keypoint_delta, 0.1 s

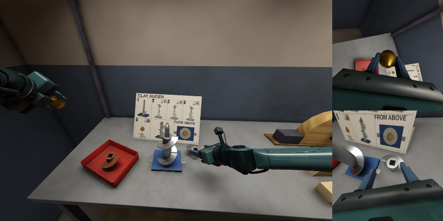R 161 424 361, -31 64 70, 92 1 40, 68. L -401 176 363, -22 66 71, 57 -51 64, 40. Base. Camera 1410, 0 50 87, 100 0 0

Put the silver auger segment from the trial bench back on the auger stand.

R519519513490498488484498501 L500499500494505492506494506 B500500500
